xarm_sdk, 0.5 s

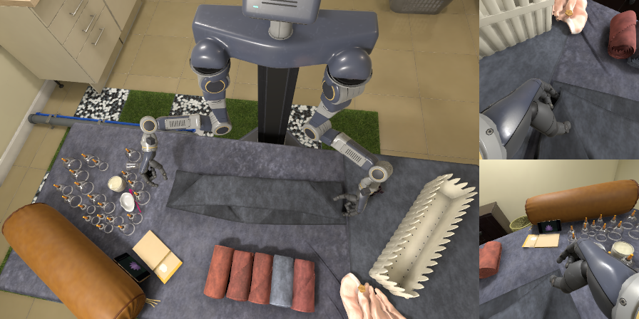R 383 -431 155, 43 56 -71, 75 -66 -6, 17, tips 15 24 124, 15 69 125, 6 44 74, -10 40 66, -22 39 60. L 351 328 29, 4 -70 -71, -72 -51 47, 34, tips 15 -13 124, 15 -80 125, 6 -43 74, -10 -40 66, -21 -39 60. Camera 653 18 1135, -38 -13 -92, -16 99 -7
right.set_servo_cartesian([383.2, -430.8, 154.7, -174.9, -44.6, 44.8])
right.set_gripper_position(153)
right.move_thumb(14.8, 24.3, 124.2)
right.move_index(15.1, 69.5, 125.2)
right.move_middle(6.4, 43.6, 74.1)
right.move_ring(-10.2, 40.4, 66.0)
right.move_little(-21.6, 39.2, 59.7)
left.set_servo_cartesian([350.8, 328.0, 28.9, 146.8, -31.6, -35.5])
left.set_gripper_position(302)
left.move_thumb(14.9, -12.6, 124.3)
left.move_index(15.1, -80.0, 125.4)
left.move_middle(5.7, -43.4, 74.3)
left.move_ring(-10.3, -40.0, 66.2)
left.move_little(-21.3, -39.1, 59.9)

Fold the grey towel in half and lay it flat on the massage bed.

right.set_servo_cartesian([383.2, -430.9, 154.7, -174.9, -44.6, 44.8])
right.set_gripper_position(155)
right.move_thumb(15.0, 23.3, 124.7)
right.move_index(14.6, 69.7, 124.8)
right.move_middle(6.4, 43.7, 73.8)
right.move_ring(-10.3, 40.4, 66.1)
right.move_little(-21.3, 38.6, 58.9)
left.set_servo_cartesian([358.0, 327.9, 25.6, 147.8, -33.9, -24.0])
left.set_gripper_position(208)
left.move_thumb(14.8, -19.4, 124.3)
left.move_index(15.1, -71.4, 125.5)
left.move_middle(5.5, -43.4, 74.6)
left.move_ring(-10.5, -40.0, 66.3)
left.move_little(-21.1, -39.1, 60.2)
